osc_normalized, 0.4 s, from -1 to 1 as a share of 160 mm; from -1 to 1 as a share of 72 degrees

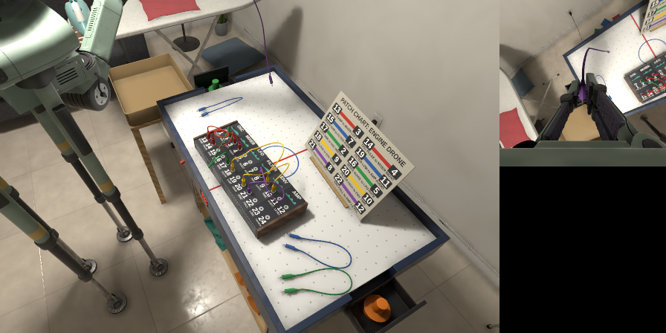R 736 -163 1247, 38 -14 -92, -75 -62 -22, 11. Base. Camera -47 -921 1660, 48 41 -78, 65 -76 0

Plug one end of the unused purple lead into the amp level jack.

[-0.020, -0.006, 0.092, -0.018, -0.006, 0.031, 0.87, 0.000, 0.000, 0.000]
